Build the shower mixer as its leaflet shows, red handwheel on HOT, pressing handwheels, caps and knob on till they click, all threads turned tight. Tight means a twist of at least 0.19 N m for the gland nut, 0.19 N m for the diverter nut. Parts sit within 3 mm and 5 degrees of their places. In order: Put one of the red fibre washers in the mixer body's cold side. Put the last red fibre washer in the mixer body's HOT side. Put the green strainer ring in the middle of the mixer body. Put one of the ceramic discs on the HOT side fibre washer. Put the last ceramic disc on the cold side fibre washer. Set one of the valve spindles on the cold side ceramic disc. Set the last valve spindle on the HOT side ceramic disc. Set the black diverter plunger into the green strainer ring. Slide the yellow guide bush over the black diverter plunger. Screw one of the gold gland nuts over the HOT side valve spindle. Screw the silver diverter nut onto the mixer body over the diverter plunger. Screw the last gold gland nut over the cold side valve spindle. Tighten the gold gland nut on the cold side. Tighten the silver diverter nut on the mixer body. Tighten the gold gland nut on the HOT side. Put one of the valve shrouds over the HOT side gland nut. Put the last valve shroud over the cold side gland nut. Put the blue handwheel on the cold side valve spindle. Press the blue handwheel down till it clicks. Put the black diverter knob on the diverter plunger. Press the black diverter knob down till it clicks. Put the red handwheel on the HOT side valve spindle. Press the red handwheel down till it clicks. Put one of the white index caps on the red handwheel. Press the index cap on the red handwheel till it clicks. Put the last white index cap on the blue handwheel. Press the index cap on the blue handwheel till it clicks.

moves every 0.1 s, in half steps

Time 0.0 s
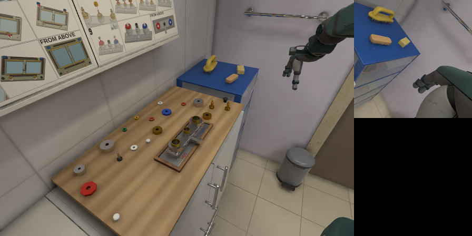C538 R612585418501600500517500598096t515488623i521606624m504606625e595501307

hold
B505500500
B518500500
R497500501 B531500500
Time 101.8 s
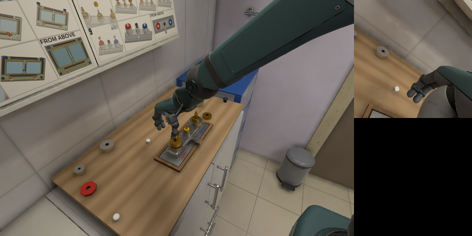C538 R489596356498600502431498572044t515518624i524577625m507577625e561492286

R388520469500478500500i500501500m500501500
R387530468500478500500i500501500
R386532465502480501500
R386532465501480503500
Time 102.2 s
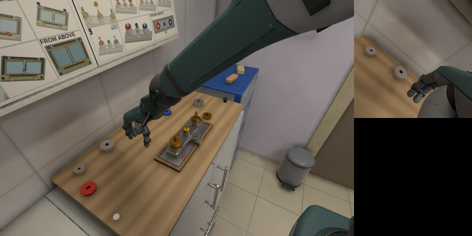C538 R466601350499600501421498561047t515516624i524578625m507578625e548496292

R386532465499482502500
R388532466500484500500
R388532466499484502500
R388532466501484503500
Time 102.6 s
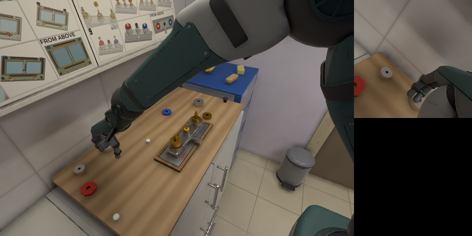C538 R444607344499600501414498551048t515516624i524578625m507578625e533504295

R391532468501486503500
R401530472501488503500
R425522477499492502500
R449514484500494500500
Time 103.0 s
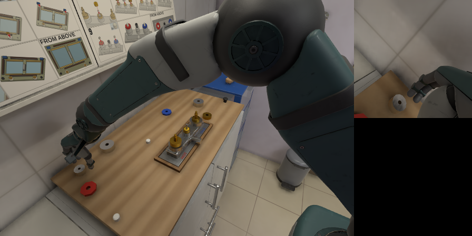C538 R425613339498600501410498543048t515516624i524578625m507578625e521514297

R473508491
hold
R498500499501500503500
hold
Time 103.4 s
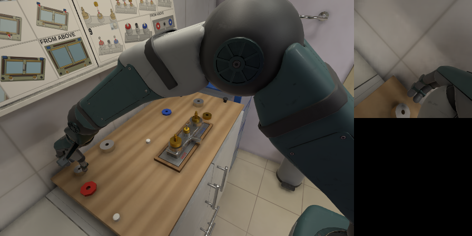C538 R421614338498600501409498542048t515516624i524578625m507578625e519516297

hold
R496510502
R494518506
R496530507
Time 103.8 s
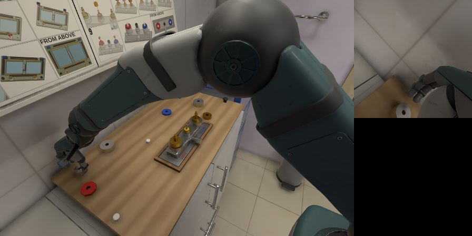C538 R421616338498600501409497542048t515516624i524578625m507578625e518517297

R496534507
R496530502500500500500
R497520501
hold
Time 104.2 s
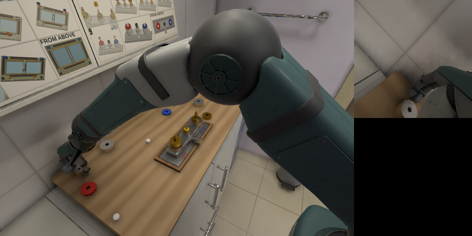C538 R420621339498600501409498542048t515516624i524578625m507578625e516521298

R500504500
hold
Rt500505500i500495500m500495500
hold
Rt500505500i500495500m500495500
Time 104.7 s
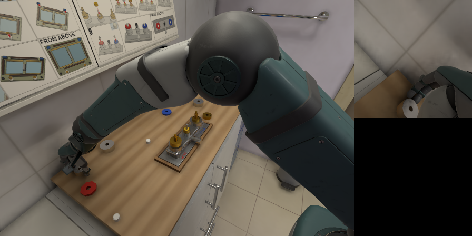C538 R420622339498600501409497542041t515519624i524575625m507575625e515521299

Rt500504500i500495500m500495500
Rt500504500i500495500m500495500
Rt500504500i500495500m500495500
Rt500504500i500495500m500495500
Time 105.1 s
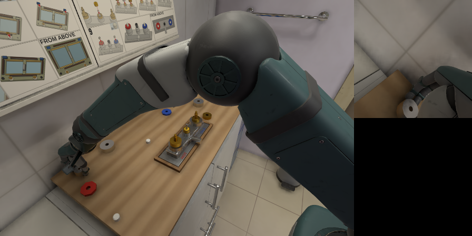C538 R420622339498600501409497542031t515523624i524569625m507569625e515521299

Rt500504500i500495500m500495500
Rt500501500i500499500m500499500
Rt500507499i500498500m500498499
Rt501513497i499496499m499495498
Rt501517495i499493498m499493497
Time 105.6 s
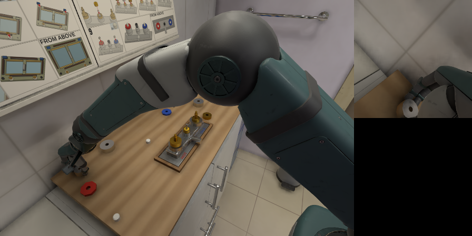C538 R420622339498600501409497542027t516525624i524567626m506568625e515521298

Rt501516496
Rt501516496i499491498m500491497
hold
hold
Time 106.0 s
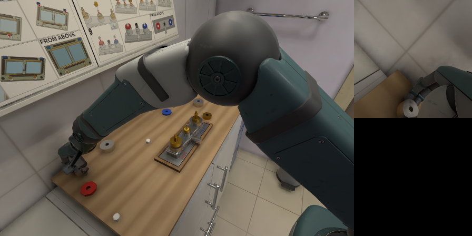C538 R420622339498600501409497542026t516525624i524566626m506567625e515521299

R502490501
R510480503500502500500
R531476511500504500500
R553478520500508500500
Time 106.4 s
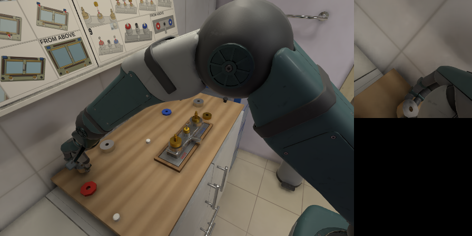C538 R424618341498600501410497544026t516525624i524566626m506567625e518518298

R574476528500510500500
R590472532500514500500
R597470536498514499500
R600470538499516497500
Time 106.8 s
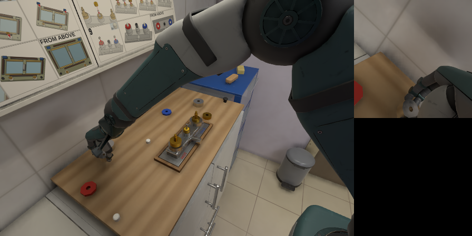C538 R442613347497600501415497552026t516525624i524566626m506567625e529509298

R600472538501516498500
R600472538501516498500
R602470539499518497500
R602470539498518499500
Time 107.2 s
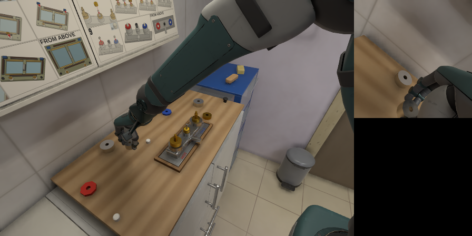C538 R460607354498600502421497561026t516525624i524566626m506567625e541501297

R602470539500520500500
R602472539501520498500
R601470541501520498500
R601470541499520497500
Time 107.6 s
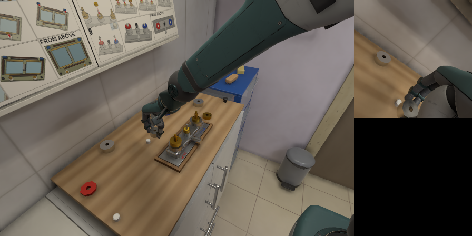C538 R483601362498600502431497573026t516525624i524566626m506567625e553495293

R602470539499522497500
R602472539500522500500
R596472538500522500500
R588474536501520498500
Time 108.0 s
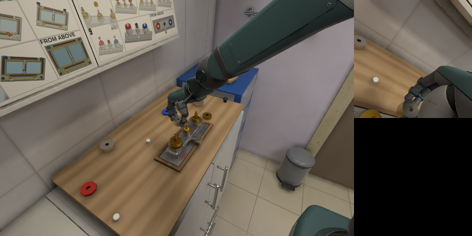C538 R502595370498600502443497582026t516525624i524566626m506567625e562492289

R568482526499516497500
R547488519499510497500
R526494511501506498500
hold
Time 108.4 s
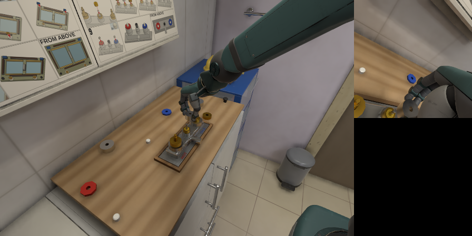C538 R510593373498600502449497586026t516525624i524566626m506567625e566491286

hold
hold
R491514504500498500500
R483528506
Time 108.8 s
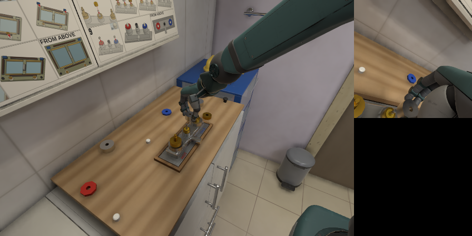C538 R510594373499600502448497586026t516525624i524566626m506567625e565491287

R483542506500498500500
R487544502500498500500
R493538500
R496524500
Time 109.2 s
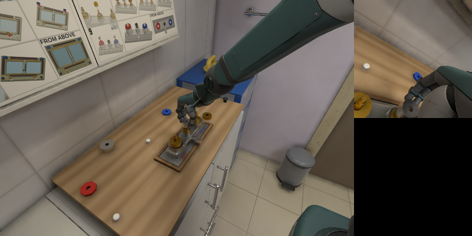C538 R507603374499600502447497585026t516525624i524566626m506567625e561493293

R498512499
hold
hold
hold
R500508500
